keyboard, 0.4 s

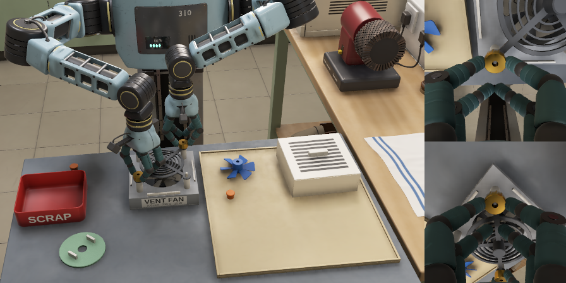R -161 882 1041, 0 100 0, -74 0 67, 19, tips 19 -18 131, 19 18 131, -19 11 129, -19 -11 129. L -73 883 1174, 0 100 0, -100 0 -10, 19, tips 18 17 131, 19 -18 131, -19 -8 128, -19 7 128. Base. Camera 977, 0 61 79, 100 0 0

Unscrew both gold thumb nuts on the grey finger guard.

R> a16 r1 w2 q48 x15 middle 0 2 2 ring 0 -2 2 L> a12 s10 q48 x14 thumb -1 5 2 index 0 -7 2 middle 0 -7 1 ring 0 6 1
